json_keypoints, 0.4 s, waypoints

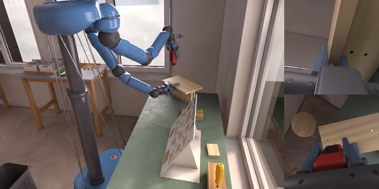R 686 54 1145, 35 0 -94, 4 -100 1, 46. L 645 -38 933, 100 9 0, 0 0 -100, 19. Base. Camera -235 -1308 1648, 36 81 -46, 90 -43 -6
{"right": {"points": [644.2, 54.1, 1257.3, 684.4, 87.5, 1144.4, 687.2, 21.5, 1145.2]}, "left": {"points": [525.0, -49.2, 932.6, 644.5, -38.3, 913.0, 644.5, -38.4, 952.4]}, "base": [0.0, 0.0, 0.000]}

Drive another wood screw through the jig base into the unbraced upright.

{"right": {"points": [643.3, 53.7, 1256.6, 683.6, 82.5, 1143.7, 686.3, 26.2, 1144.3]}, "left": {"points": [524.9, -48.9, 932.2, 644.5, -37.8, 923.1, 644.3, -37.9, 943.1]}, "base": [0.1, 0.1, 0.000]}
